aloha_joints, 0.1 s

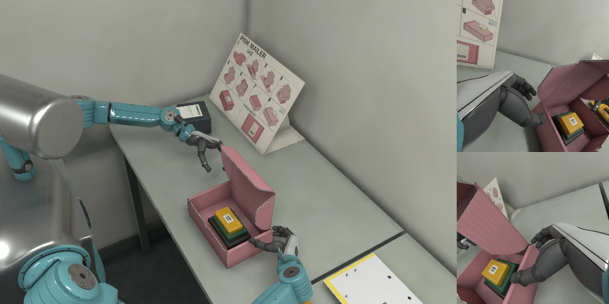R joints 46 28 -34 66 99 -55 16, 578 -113 65, -26 89 -38, 96 19 -22, 77, tips 22 -1 124, 21 92 125, 4 91 125. L joints 61 50 -66 78 128 -36 13, 573 168 104, -17 -90 -41, -98 10 18, 44, tips 14 -19 124, 21 -79 126, 4 -77 125. Torso joints 294. Base. Camera 124 -707 1037, 37 65 -66, 87 -49 0
[1.057, 0.865, -1.160, 1.363, 2.233, -0.625, 0.222, 0.46, 0.014, -0.019, 0.124, 0.021, -0.079, 0.126, 0.004, -0.077, 0.125, 0.799, 0.488, -0.595, 1.156, 1.724, -0.964, 0.277, 0.80, 0.022, -0.001, 0.124, 0.021, 0.092, 0.125, 0.004, 0.091, 0.125, 0.294, 0.000, 0.000, 0.000]

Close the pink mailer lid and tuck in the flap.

[1.061, 0.910, -1.142, 1.401, 2.216, -0.598, 0.224, 0.43, 0.015, -0.022, 0.124, 0.021, -0.075, 0.126, 0.004, -0.075, 0.125, 0.777, 0.481, -0.591, 1.145, 1.717, -0.946, 0.218, 0.65, -0.008, 0.013, 0.121, 0.022, 0.092, 0.125, 0.004, 0.092, 0.125, 0.293, 0.000, 0.000, 0.000]
